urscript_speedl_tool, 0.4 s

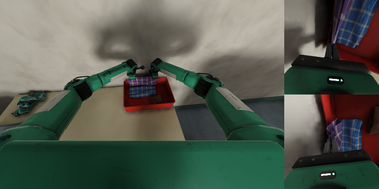R 99 650 668, -4 94 35, 12 35 -93, 5. L -87 645 645, -4 94 34, 12 34 -93, 3. Base. Head 0 54. Camera 816, 0 82 58, 100 0 0

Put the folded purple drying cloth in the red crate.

speedl(in_tool([-0.002, 0.022, 0.087, 0.02, 0.00, -0.01]), a=5) # right
rq_move(239) # right
speedl(in_tool([-0.002, 0.020, 0.087, 0.02, 0.00, 0.00]), a=5) # left
rq_move(244) # left
set_base([0.000, 0.000, 0.000])
set_head([0.00, 0.00])
